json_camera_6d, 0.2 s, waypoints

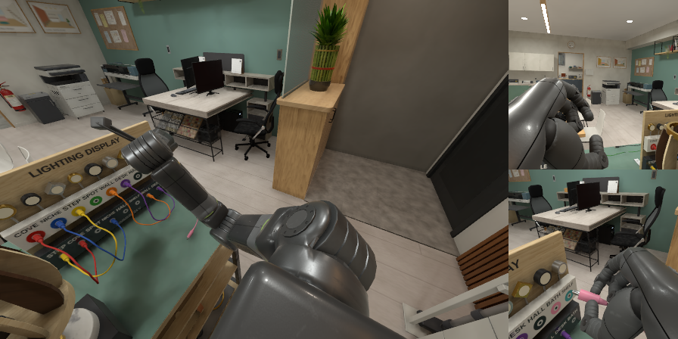R -332 -58 542, -63 35 69, 21 -79 58, 1, tips 18 34 106, 19 56 108, 7 45 62, -10 43 56, -22 42 51. L -462 300 -153, -10 -15 98, 74 65 17, 10, tips 17 -29 107, 18 -64 108, 6 -43 74, -10 -40 66, -21 -39 60. Base. Head -61 38. Camera 617, 0 -79 -61
{"right": {"position": [-0.332, -0.058, 0.542], "rotation": [-0.746, -0.513, -0.425, 0.208, -0.785, 0.583], "gripper": 0.001, "thumb": [0.018, 0.034, 0.106], "index": [0.019, 0.056, 0.108], "middle": [0.007, 0.045, 0.062], "ring": [-0.010, 0.043, 0.056], "little": [-0.022, 0.042, 0.051]}, "left": {"position": [-0.462, 0.300, -0.153], "rotation": [0.664, -0.746, -0.050, 0.742, 0.648, 0.171], "gripper": 0.010, "thumb": [0.017, -0.029, 0.107], "index": [0.018, -0.064, 0.108], "middle": [0.006, -0.043, 0.074], "ring": [-0.010, -0.040, 0.066], "little": [-0.021, -0.039, 0.060]}, "base": [0.000, 0.000, 0.000], "head": [-1.063, 0.660]}

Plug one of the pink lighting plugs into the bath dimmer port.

{"right": {"position": [-0.334, -0.052, 0.602], "rotation": [-0.752, -0.583, -0.307, 0.262, -0.692, 0.673], "gripper": 0.000, "thumb": [0.022, 0.059, 0.089], "index": [0.025, 0.031, 0.088], "middle": [0.007, 0.045, 0.062], "ring": [-0.010, 0.043, 0.056], "little": [-0.022, 0.042, 0.051]}, "left": {"position": [-0.462, 0.300, -0.153], "rotation": [0.664, -0.746, -0.050, 0.741, 0.649, 0.172], "gripper": 0.010, "thumb": [0.017, -0.029, 0.107], "index": [0.017, -0.064, 0.108], "middle": [0.006, -0.044, 0.074], "ring": [-0.010, -0.040, 0.066], "little": [-0.021, -0.039, 0.060]}, "base": [0.000, 0.000, 0.000], "head": [-1.063, 0.660]}
